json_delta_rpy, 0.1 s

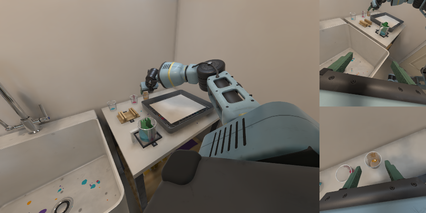R 663 -644 83, 58 -37 -72, -53 -84 0, 68. L 448 86 165, 14 -86 -50, -99 -17 1, 110. Base. Head -58 32. Camera 186 -76 407, 46 -72 -52, -84 -54 0

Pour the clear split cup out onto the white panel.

{"right": {"position": {"x": -16.3, "y": 16.2, "z": 10.6}, "rotation": {"roll": 0.1, "pitch": 0.0, "yaw": 3.5}, "grip": 0.94}}
